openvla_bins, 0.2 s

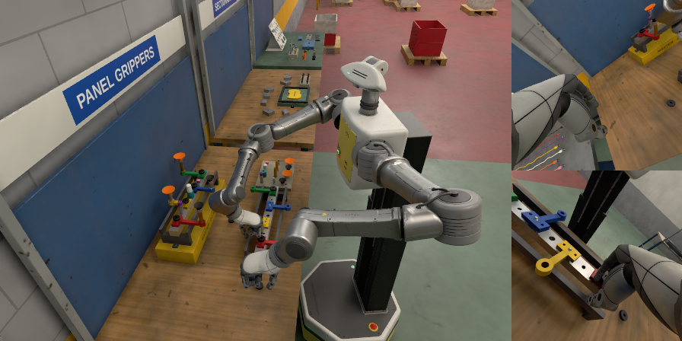R -11 265 1385, 5 81 59, 100 -4 -3, 18, tips 14 25 134, 17 70 134, 7 47 79, -11 44 70. L 9 314 935, 5 81 58, 99 5 -16, 26, tips 14 -21 134, 16 -80 136, 7 -47 80, -11 -44 71. Base. Camera 1134, -5 -81 -58

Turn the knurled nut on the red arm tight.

139 131 123 128 128 128 52 128 128 128 128 130 129 128 128 128 128 128 128 128 128 128 128 128 128 65 128 128 128 128 128 128 128 128 128 128 128 128 128 128 128
